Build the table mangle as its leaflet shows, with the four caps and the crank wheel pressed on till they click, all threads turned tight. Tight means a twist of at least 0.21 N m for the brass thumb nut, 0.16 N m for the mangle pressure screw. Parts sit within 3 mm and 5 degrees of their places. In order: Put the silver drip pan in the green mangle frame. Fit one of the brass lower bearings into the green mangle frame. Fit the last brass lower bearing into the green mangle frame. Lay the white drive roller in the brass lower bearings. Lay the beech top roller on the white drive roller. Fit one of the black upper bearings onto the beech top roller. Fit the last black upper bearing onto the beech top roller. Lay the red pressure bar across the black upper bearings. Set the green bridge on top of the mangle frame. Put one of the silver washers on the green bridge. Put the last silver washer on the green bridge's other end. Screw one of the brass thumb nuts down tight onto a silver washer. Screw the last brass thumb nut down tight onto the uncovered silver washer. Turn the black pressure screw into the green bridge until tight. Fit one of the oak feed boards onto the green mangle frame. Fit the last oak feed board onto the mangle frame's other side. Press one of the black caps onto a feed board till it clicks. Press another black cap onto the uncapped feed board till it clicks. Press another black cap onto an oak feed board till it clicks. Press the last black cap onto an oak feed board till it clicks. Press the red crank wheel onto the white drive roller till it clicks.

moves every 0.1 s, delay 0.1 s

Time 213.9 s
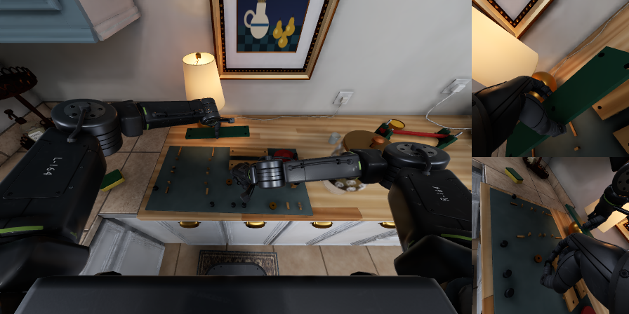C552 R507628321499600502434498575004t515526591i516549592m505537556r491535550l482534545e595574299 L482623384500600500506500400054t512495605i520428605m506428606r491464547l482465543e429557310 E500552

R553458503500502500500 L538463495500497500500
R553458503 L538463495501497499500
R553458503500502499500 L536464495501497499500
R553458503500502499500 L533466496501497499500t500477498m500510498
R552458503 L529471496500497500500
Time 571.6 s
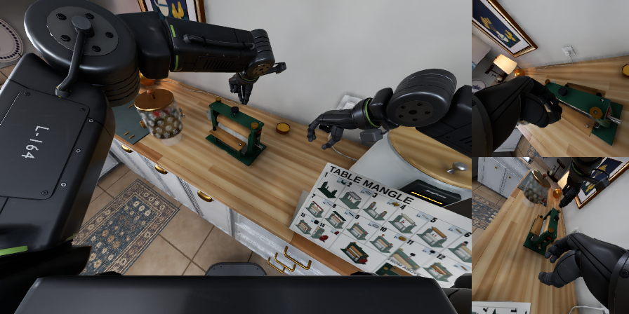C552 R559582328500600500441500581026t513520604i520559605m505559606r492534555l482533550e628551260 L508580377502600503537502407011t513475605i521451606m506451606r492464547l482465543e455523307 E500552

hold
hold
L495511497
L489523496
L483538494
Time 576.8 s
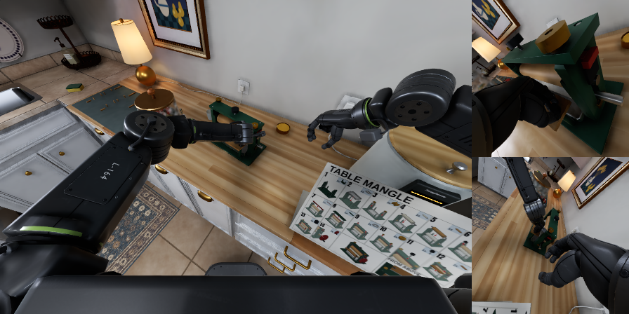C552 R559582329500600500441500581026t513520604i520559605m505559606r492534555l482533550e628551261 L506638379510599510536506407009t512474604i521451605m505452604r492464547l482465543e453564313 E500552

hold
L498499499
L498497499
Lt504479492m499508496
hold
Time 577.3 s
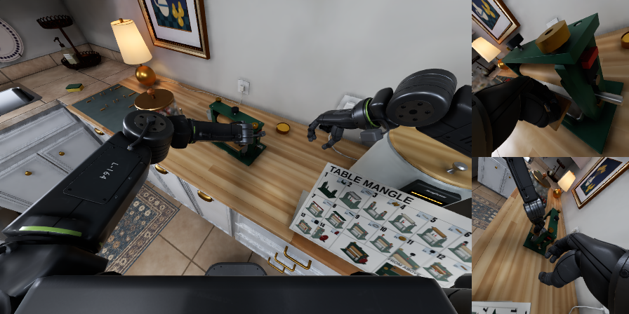C552 R559582329500600500441500581026t513520604i520559605m505559606r492534555l482533550e628551260 L506638379510599510536506407009t512474604i521451605m505452604r492464547l482465543e453564313 E500552

hold
Lt503484495i497509497m500506498
Lt501494498i499503499m500502499
Lt500501500i500499500m500499500
Lt500501500m500498500
Lt500501500i500498500m500498500
Lt500501500i500498500m500497500
Lt500504500i500493500m500494500r500501501l500500501
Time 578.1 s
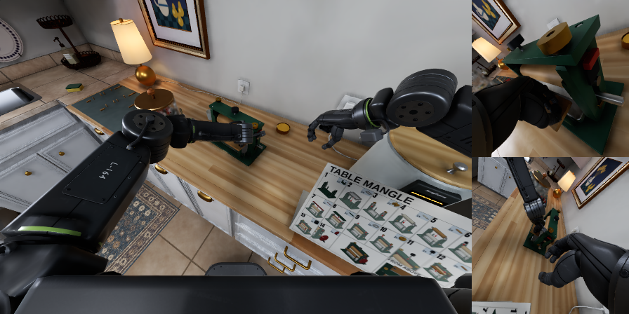C552 R559582328500600500441500581026t513520604i520559605m505559606r492534555l482533550e628551260 L506638379510599511536506407014t513477605i521449605m504450605r492464547l482465543e452564313 E500552

Lt500506500i500493500m501492501l500500502
Lt500504500i499494500r500502505l501502504
Lt500501500r500501503l500501503
Lr500501506l501502503
Lt500499500l501501503
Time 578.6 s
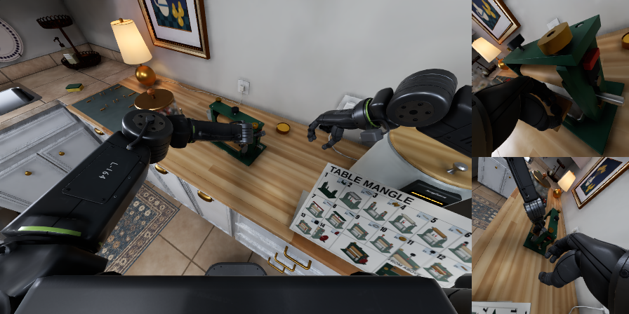C552 R559582328500600500441500581026t513520604i520559605m505559606r492534555l482533550e628551260 L506638379510599511536506407027t512482605i521441605m505442606r492466551l482466546e452564313 E500552

L499498499r500500504
L499494499r500500502
L498487498l500500501
L496479495
L492472492
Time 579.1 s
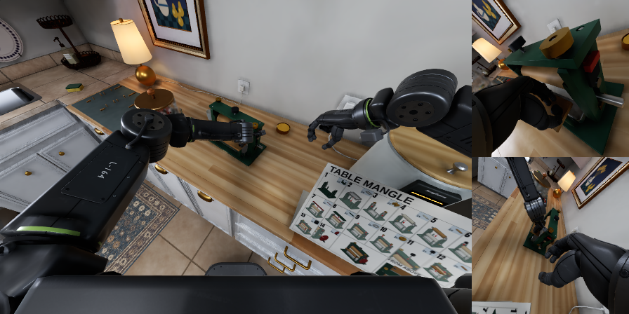C552 R559582328500600500441500581026t513520604i520559605m505559606r492534555l482533550e628551260 L506636379509599511536506407027t513481605i520441606m505441606r492466555l483467549e452563313 E500552

L488466489
L486463487e478473501
L485462487e478471499
L484461486500501499500
L479459486500503497500
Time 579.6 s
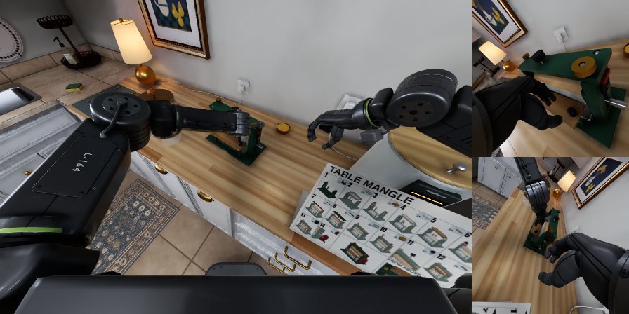C552 R559582328500600500441500581026t513520604i520559605m505559606r492534555l482533550e628551260 L502623375510599511536507407027t513481605i520441606m505441606r492466555l482467550e443553313 E500552

L472457487500505494500
L462455488500508490500
L455454488500511486500e431477475
L450453488500513484500e427482467
L449453489500514483500e429488461
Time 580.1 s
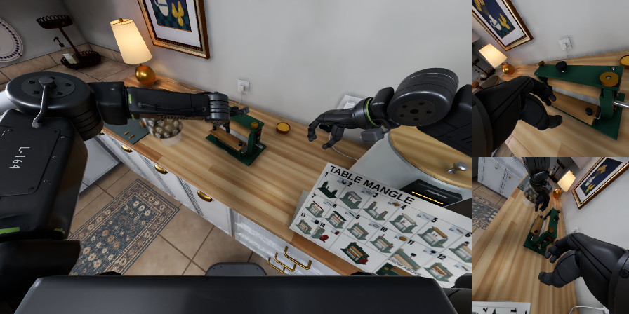C552 R559582328500600500441500581026t513520604i520559605m505559606r492534555l482533550e628551260 L490605370520597511529504404027t513481605i520441606m505441606r492466555l482467550e422542308 E500552

L449453489500514482500e433495456
L449453490500514482500e441497454
L450454490501514482500e449500454
L453457491501513484500
L461463492501511486500
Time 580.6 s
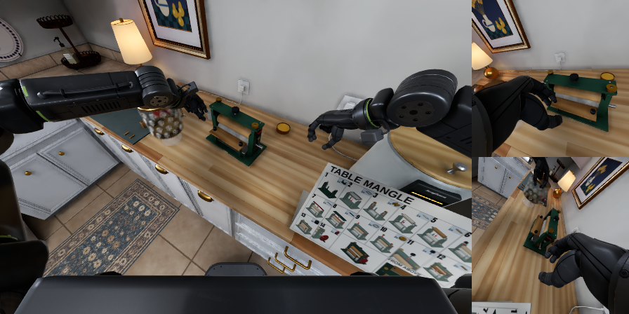C552 R560582328500600500441500581026t513520604i520559605m505559606r492534555l482533550e628551260 L471586365545589504510500400027t512481605i520441606m505441606r492466555l482467550e396539290 E500552

L470471494501509489500
L482482496
hold
hold
hold
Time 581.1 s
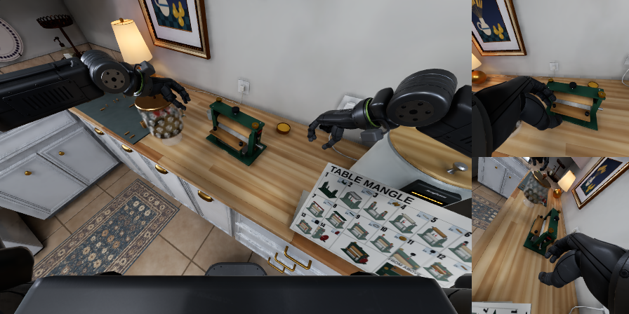C552 R560582329500600500441500581026t513520604i520559605m505559606r492534555l482533550e629551261 L460575363557582500498501400027t512481605i520441606m505441606r492466555l482467550e387541280 E500552

hold
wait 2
L500500499
L501500499
hold
L501500499
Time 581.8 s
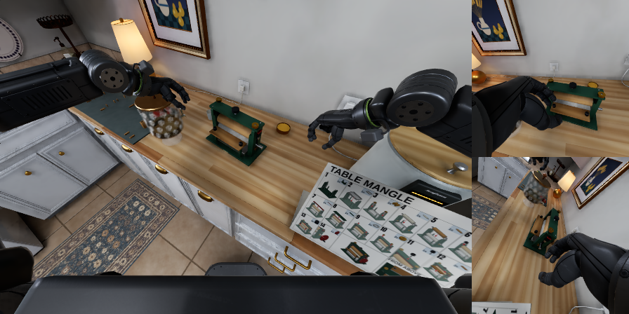C552 R560582328500600500441500581026t513520604i520559605m505559606r492534555l482533550e629551260 L460575363558582499498501400027t512481605i520441606m505441606r492466555l482467550e387541280 E500552

hold
hold
hold
B500501499
B502505498
B504511496
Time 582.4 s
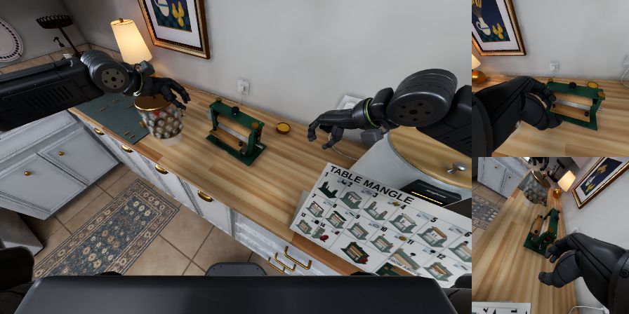C552 R559582329500600500441500581026t513520604i520559605m505559606r492534555l482533550e628551261 L460575363557582499498501400027t512481605i520441606m505441606r492466555l482467550e387541280 E500552

B505516494
B507522491
B509527489
B511532487
B513537485
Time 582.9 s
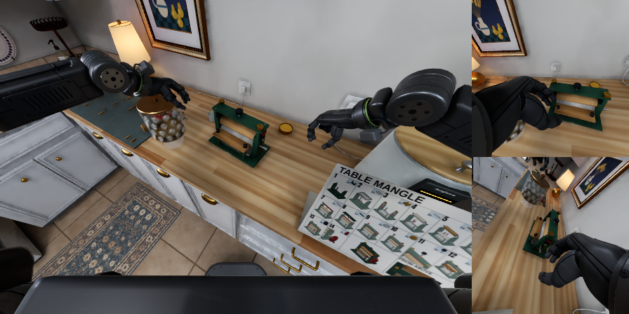C552 R559582329500600500441500581026t513520604i520559605m505559606r492534555l482533550e629551261 L459575363557582500498500400027t512481605i520441606m505441606r492466555l482467550e388541279 E500552

B515541483
L498500499 B516545481
B517550480
B519554478
B520557477
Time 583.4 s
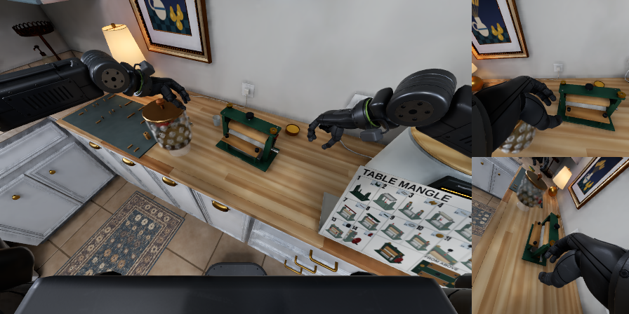C552 R559582329500600500441500581026t513520604i520559605m505559606r492534555l482533550e630551261 L459575363557582499498500400027t512481605i520441606m505441606r492466555l482467550e389541279 E500552

B521560476
B522562474
B523564473
B524566473
B524567473
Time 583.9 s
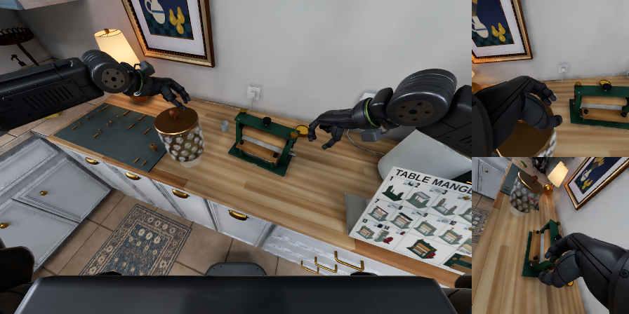C552 R559582329500600500441500581026t513520604i520559605m505559606r492534555l482533550e632551261 L460575363557582499498501400027t512481605i520441606m505441606r492466555l482467550e390541278 E500552

B524568472
B524568472
B525568472
B525567472
B524567473
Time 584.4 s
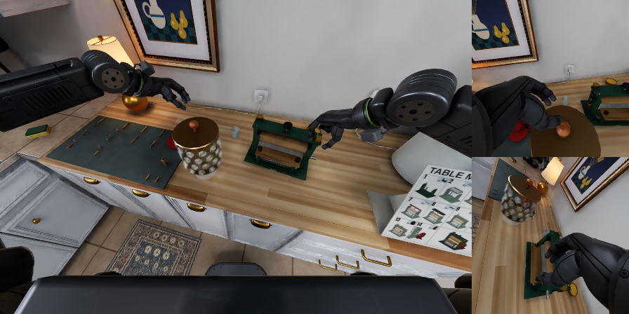C552 R560582329500600500441500581026t513520604i520559605m505559606r492534555l482533550e632551261 L460575363558582500498501400027t512481605i520441606m505441606r492466555l482467550e391541278 E500552

B523565473
B522563474
B521561475
B521558476
B520555477
